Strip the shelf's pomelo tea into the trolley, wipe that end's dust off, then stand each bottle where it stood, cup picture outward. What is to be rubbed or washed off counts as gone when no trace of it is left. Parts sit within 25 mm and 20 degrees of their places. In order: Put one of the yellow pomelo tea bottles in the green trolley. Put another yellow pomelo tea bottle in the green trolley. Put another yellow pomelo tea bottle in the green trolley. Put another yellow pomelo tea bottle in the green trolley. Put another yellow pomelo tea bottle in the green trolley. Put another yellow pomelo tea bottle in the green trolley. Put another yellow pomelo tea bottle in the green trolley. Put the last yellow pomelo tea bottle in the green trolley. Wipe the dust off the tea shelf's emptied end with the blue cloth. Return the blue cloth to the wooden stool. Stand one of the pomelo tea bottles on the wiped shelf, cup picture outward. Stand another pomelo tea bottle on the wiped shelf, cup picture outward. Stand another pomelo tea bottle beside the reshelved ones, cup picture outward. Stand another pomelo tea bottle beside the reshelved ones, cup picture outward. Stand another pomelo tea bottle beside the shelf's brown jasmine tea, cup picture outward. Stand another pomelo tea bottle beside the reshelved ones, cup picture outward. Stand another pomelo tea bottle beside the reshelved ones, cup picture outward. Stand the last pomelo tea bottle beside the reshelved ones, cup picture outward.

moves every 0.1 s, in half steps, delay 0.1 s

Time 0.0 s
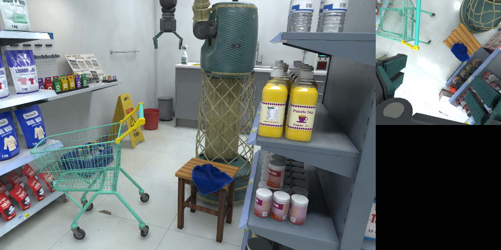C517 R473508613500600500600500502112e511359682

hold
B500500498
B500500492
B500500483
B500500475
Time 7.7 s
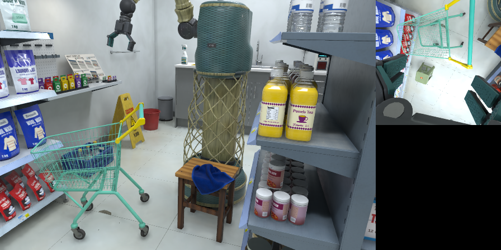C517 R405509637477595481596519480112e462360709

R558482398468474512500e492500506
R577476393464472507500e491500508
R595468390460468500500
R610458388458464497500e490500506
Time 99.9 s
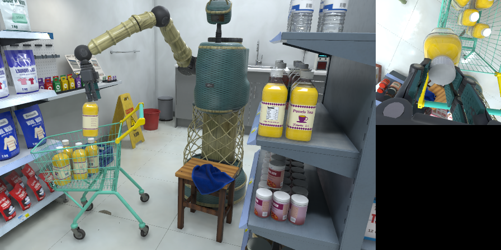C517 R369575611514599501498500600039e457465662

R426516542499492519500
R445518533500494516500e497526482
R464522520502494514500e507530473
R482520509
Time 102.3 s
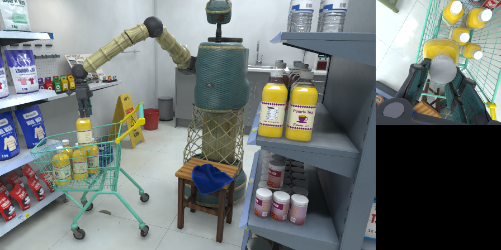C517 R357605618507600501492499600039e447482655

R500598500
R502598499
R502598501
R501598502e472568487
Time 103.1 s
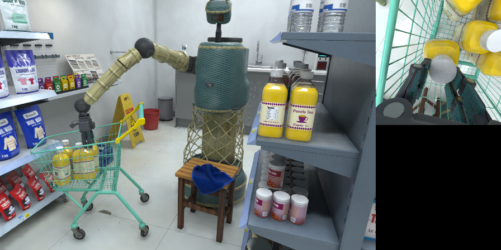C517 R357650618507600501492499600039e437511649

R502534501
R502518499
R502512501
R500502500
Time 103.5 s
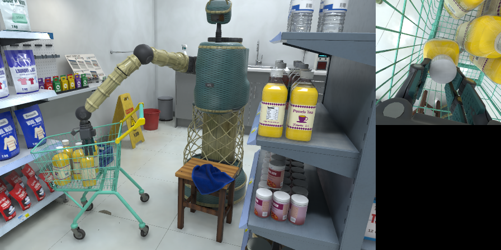C517 R357657618507600501492499600039e436517649

hold
hold
R501508502499500498527
R499508504
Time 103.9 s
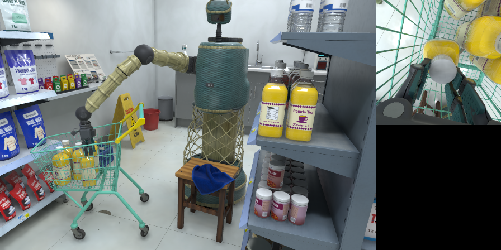C517 R357657618507600501492499600039e436517649

hold
R502500499
R503496497
hold
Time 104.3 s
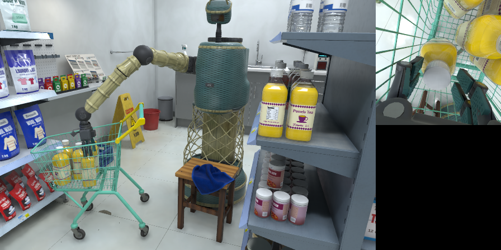C517 R357658619507600501492499600066e435518649

hold
hold
R500492500
R500482500e499484504
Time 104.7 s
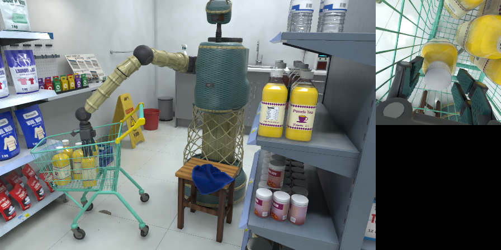C517 R357658619507600501492499600066e435518649

R500462500e505468505
R502438501e512450505
R505414497e518436506
R509398494499502498500
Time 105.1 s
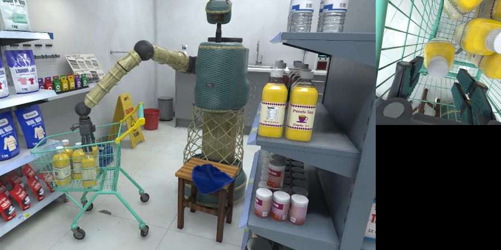C517 R357645618507600501492500600066e437507650

R523398484502506491500
R543408468501512481500
R559422456502518475500
R565430450501520473500e511466510
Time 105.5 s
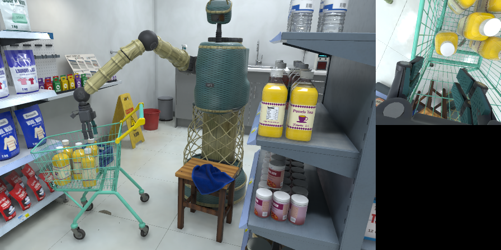C517 R364627613516599500499500600066e442498651

R571432446499520471500
R574432443496520470500
R575432441496520470500
R574432441496520470500
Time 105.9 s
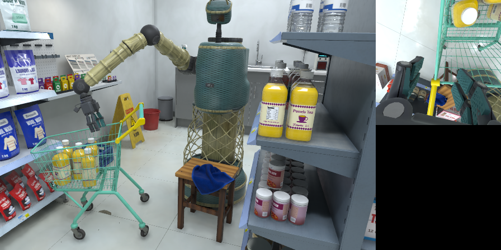C517 R381611600537593494516500599066e446489653

R574432443494522470500e500466516
R574432443492522469500
R574432443490520470500
R574434443490520471500
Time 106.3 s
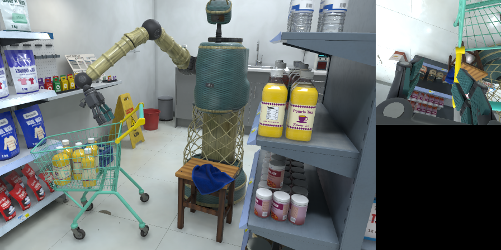C517 R395598589552584484530500595066e447483655

R569436449491520473500
R563442455490518476500
R546456463491514480500e496474518
R531472475495510487500e493484514
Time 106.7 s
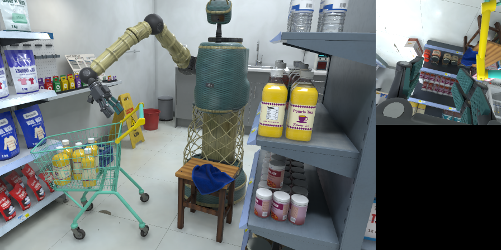C517 R410584578563571469544500590066e449474659

R517484485496506493500e496490509
Re499498502
hold
hold
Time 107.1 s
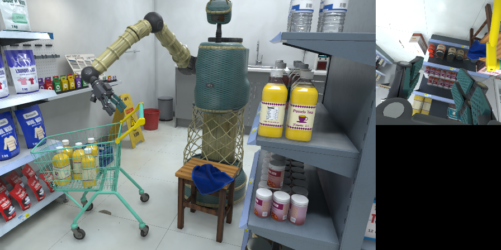C517 R412582576565569467546500589066e449473660

hold
hold
hold
R500502500
hold
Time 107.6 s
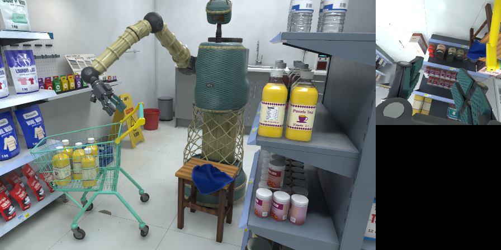C517 R412582576565568467546500589066e449473660

hold
hold
R501500502 B500500505
B500500518
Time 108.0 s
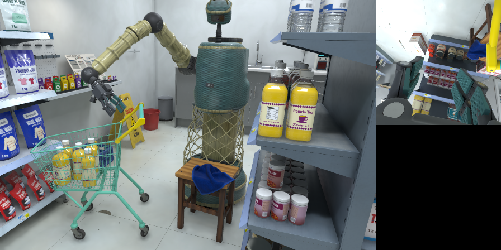C517 R412582576565568467546500589066e449473660

R503500497 B500500535
B500500550
R505498497 B500500559
R504498499 B500500562
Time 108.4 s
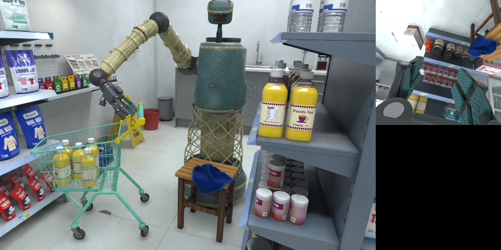C517 R439582557569568476533500595066e463473645

B500500558
B500500549
B500500534
R496498502 B500500516
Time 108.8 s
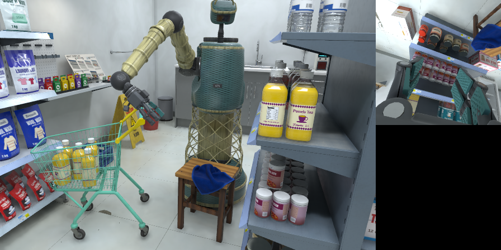C517 R468582542571569486519500598066e478473634

R492498504
hold
hold
hold
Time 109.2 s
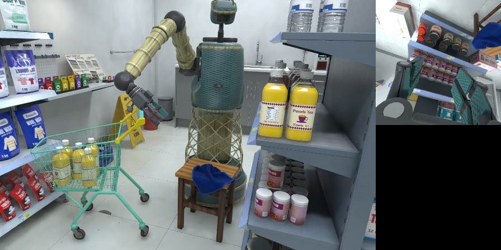C517 R470582541572568487518500598066e481473632

R508492496
R518484489498502496500
R537472475498504492500
R553458466498506490500
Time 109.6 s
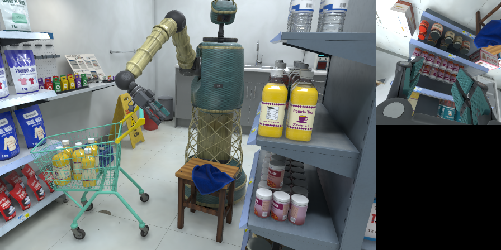C517 R473580540573567486519500598066e481472632

R568446457496508488500
R578440451497510486500
R580438449497510484500
R578438449495508484500e512488506
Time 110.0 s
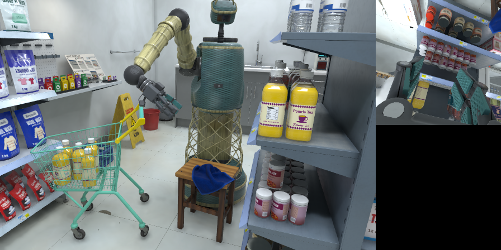C517 R488568530578559480525500597066e486470633

R580438449495508484500
R582438449495510484500
R582438449495510484500
R580438449493510484500
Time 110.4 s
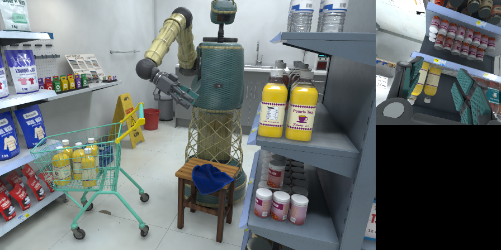C517 R505555518583549473531500595066e490468634

R578438449493510484500
R580438449493510484500
R580436449493510484500
R578438449493510486500e518502499
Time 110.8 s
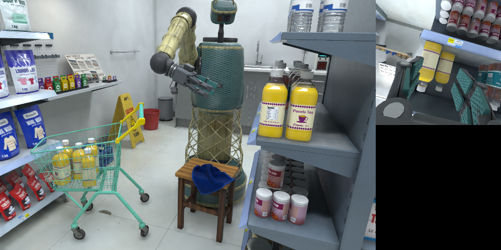C517 R525540506586537464538500592066e497468634

R580438451493510486500
R580438451493510484500
R584444451493510486500
R584452451494508488500
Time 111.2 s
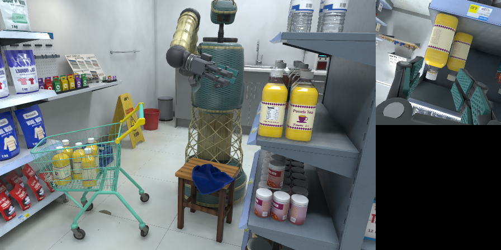C517 R540528496587527458544500590066e501469633

R582468459496506492500
R573482467496504494500
R555492478
R533500487
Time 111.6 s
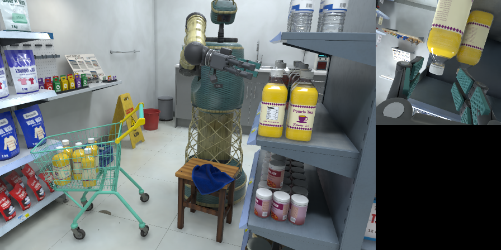C517 R557522488587521455546500589066e509475630

R514500495
hold
hold
R500500502
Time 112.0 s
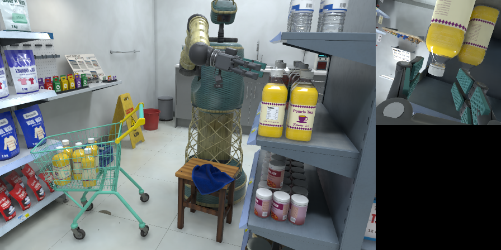C517 R560522487586521454547500588066e511476629

R502500500
R508502496
R516502491
R529504481
R539506474
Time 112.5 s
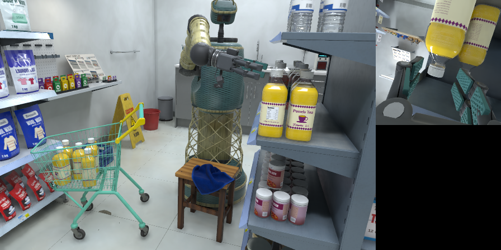C517 R563522485586521454547500588066e513480627

R545506472
R543502476
R533498483
R524498491
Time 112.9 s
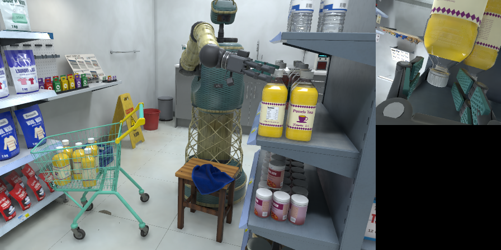C517 R571523480587521455547500588066e517487624

R514498497
R506500498
hold
hold
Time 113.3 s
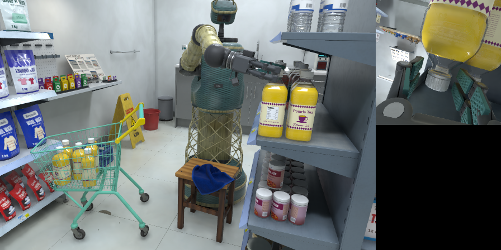C517 R574523479586521454547500588066e518490623

hold
hold
R500500502500500500460
R500500500500500500460
R500498500500500500460
